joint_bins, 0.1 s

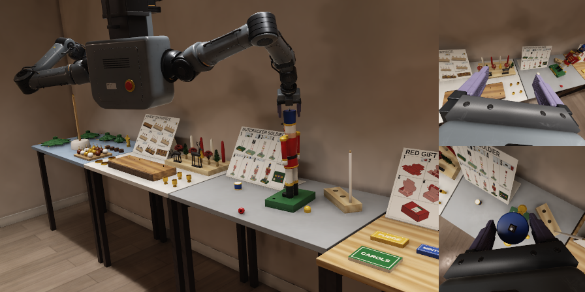R joints 21 112 -41 117 -34 11 -89, 421 -501 1200, 47 19 -86, 38 -93 0, 71. L joints 112 115 -79 121 -61 34 -101, 385 452 1428, 69 -55 -48, -62 -78 0, 94. Torso joints 610. Base. Camera -1369 -1187 1532, 84 49 -23, 49 -87 -7

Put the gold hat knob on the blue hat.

130 131 126 130 129 130 129 193 128 128 128 128 128 128 128 255 128 128 128 128
